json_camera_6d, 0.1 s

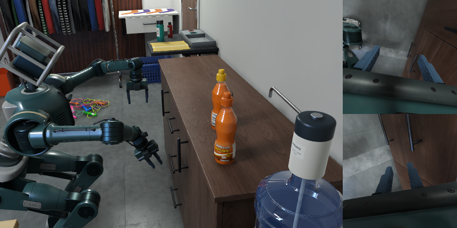R -73 247 1487, 49 75 45, 86 -51 -10, 32. L -182 -72 1645, 2 90 44, 99 -9 13, 84. Base. Camera 1374, -4 -90 -44
{"right": {"position": [-0.073, 0.247, 1.487], "rotation": [-0.150, -0.433, 0.889, 0.857, -0.506, -0.102], "gripper": 0.032}, "left": {"position": [-0.182, -0.072, 1.645], "rotation": [-0.152, -0.435, 0.887, 0.988, -0.088, 0.126], "gripper": 0.084}, "base": [0.000, 0.000, 0.000]}

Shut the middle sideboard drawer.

{"right": {"position": [-0.080, 0.247, 1.478], "rotation": [-0.148, -0.431, 0.890, 0.860, -0.501, -0.099], "gripper": 0.032}, "left": {"position": [-0.182, -0.072, 1.645], "rotation": [-0.152, -0.436, 0.887, 0.988, -0.089, 0.126], "gripper": 0.084}, "base": [0.000, 0.000, 0.000]}
